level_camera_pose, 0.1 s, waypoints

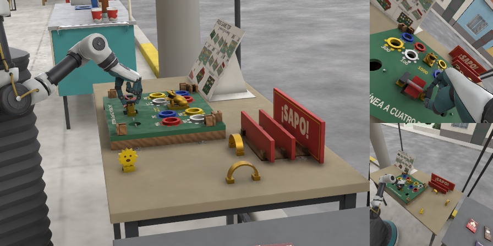R -202 501 1784, 0 100 1, 98 0 20, 16, tips 15 25 124, 15 68 126, 7 45 63, -10 42 56, -22 42 51. Base. Camera 600, -1 31 95, 100 4 0
R449625696500600501598500520016t500500500i500500500m500500500r500500500l500500500 B500500500

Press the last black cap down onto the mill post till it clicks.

R450625696500600501598500519021t500496500i500504500
